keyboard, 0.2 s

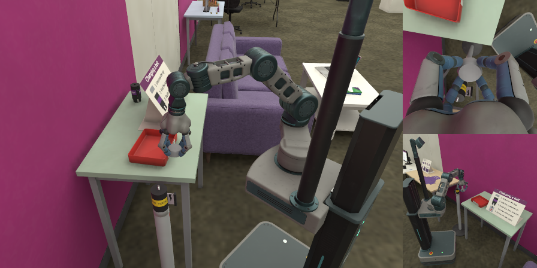R -102 655 864, -9 100 0, 75 7 -66, 48, tips 0 -34 156, 34 0 156, 0 33 157, -33 0 156. Base. Camera 833, 0 56 83, 100 0 0

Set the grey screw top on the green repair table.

> d10 f18 w39 e7 l2 x15
